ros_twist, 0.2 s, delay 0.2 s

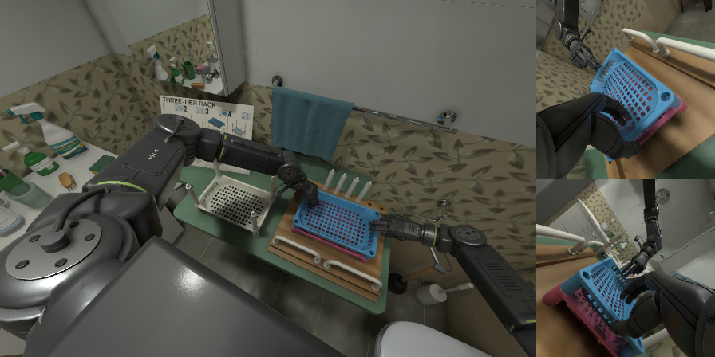R 520 -155 98, 17 47 -87, -15 88 45, 34, tips 13 15 104, 20 62 105, 6 62 105, -8 34 56, -18 33 50. L 508 100 98, 18 16 -97, -9 99 15, 34, tips 12 -16 104, 20 -63 105, 5 -63 106, -9 -34 55, -18 -33 50. Base. Head 28 52. Camera 121 35 708, 54 29 -79, 48 -88 0

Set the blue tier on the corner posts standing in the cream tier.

right_twist: {linear: {x: -0.003, y: 0.000, z: -0.019}, angular: {x: 0.00, y: 0.00, z: 0.00}}
right_gripper: {position: 0.035}
right_thumb: {thumb_x: 0.000, thumb_y: 0.000, thumb_z: 0.000}
right_index: {index_x: 0.000, index_y: 0.000, index_z: 0.000}
right_middle: {middle_x: 0.000, middle_y: 0.000, middle_z: 0.000}
right_ring: {ring_x: 0.000, ring_y: 0.000, ring_z: 0.000}
right_little: {little_x: 0.000, little_y: 0.000, little_z: 0.000}
left_twist: {linear: {x: 0.000, y: 0.000, z: -0.021}, angular: {x: 0.00, y: 0.00, z: 0.00}}
left_gripper: {position: 0.034}
left_thumb: {thumb_x: 0.000, thumb_y: 0.000, thumb_z: 0.000}
left_index: {index_x: 0.000, index_y: 0.000, index_z: 0.000}
left_middle: {middle_x: 0.000, middle_y: 0.000, middle_z: 0.000}
left_ring: {ring_x: 0.000, ring_y: 0.000, ring_z: 0.000}
left_little: {little_x: 0.000, little_y: 0.000, little_z: 0.000}
cmd_vel: {linear: {x: 0.000, y: 0.000}, angular: {z: 0.00}}
head: {pan: 0.00, tilt: 0.00}
